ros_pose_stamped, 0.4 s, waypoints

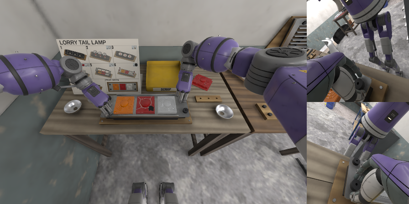R 471 -154 59, 0 -1 -100, -96 30 -1, 32, tips 15 23 124, 24 70 125, 6 70 125, -10 40 66. L 387 236 59, 0 -1 -100, 57 82 -1, 32, tips 15 -23 124, 24 -71 126, 7 -70 125, -10 -41 66. Base. Head 0 54. Camera 113 0 512, 58 0 -81, 0 -100 0
right_pose: {position: {x: 0.4706, y: -0.1539, z: 0.0590}, orientation: {x: 0.593, y: -0.805, z: 0.004, w: 0.000}}
right_gripper: {position: 0.0322}
right_thumb: {thumb_x: 0.0150, thumb_y: 0.0232, thumb_z: 0.1243}
right_index: {index_x: 0.0237, index_y: 0.0704, index_z: 0.1254}
right_middle: {middle_x: 0.0063, middle_y: 0.0704, middle_z: 0.1255}
right_ring: {ring_x: -0.0100, ring_y: 0.0404, ring_z: 0.0659}
left_pose: {position: {x: 0.3865, y: 0.2360, z: 0.0586}, orientation: {x: 0.298, y: 0.955, z: -0.005, w: 0.002}}
left_gripper: {position: 0.0322}
left_thumb: {thumb_x: 0.0149, thumb_y: -0.0234, thumb_z: 0.1239}
left_index: {index_x: 0.0239, index_y: -0.0707, index_z: 0.1255}
left_middle: {middle_x: 0.0066, middle_y: -0.0704, middle_z: 0.1250}
left_ring: {ring_x: -0.0101, ring_y: -0.0406, ring_z: 0.0657}
base: {forward: 0.0000, left: 0.0000, turn_left: 0.000}
head: {pan: -0.001, tilt: 0.949}

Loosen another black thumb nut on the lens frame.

right_pose: {position: {x: 0.4711, y: -0.1543, z: 0.0589}, orientation: {x: 0.163, y: -0.987, z: 0.002, w: -0.002}}
right_gripper: {position: 0.0324}
right_thumb: {thumb_x: 0.0149, thumb_y: 0.0233, thumb_z: 0.1243}
right_index: {index_x: 0.0237, index_y: 0.0699, index_z: 0.1256}
right_middle: {middle_x: 0.0063, middle_y: 0.0703, middle_z: 0.1255}
right_ring: {ring_x: -0.0100, ring_y: 0.0399, ring_z: 0.0654}
left_pose: {position: {x: 0.3869, y: 0.2363, z: 0.0582}, orientation: {x: 0.700, y: 0.714, z: -0.003, w: 0.003}}
left_gripper: {position: 0.0317}
left_thumb: {thumb_x: 0.0151, thumb_y: -0.0235, thumb_z: 0.1231}
left_middle: {middle_x: 0.0066, middle_y: -0.0705, middle_z: 0.1250}
left_ring: {ring_x: -0.0101, ring_y: -0.0406, ring_z: 0.0658}
base: {forward: 0.0001, left: -0.0001, turn_left: 0.000}
head: {pan: -0.001, tilt: 0.946}
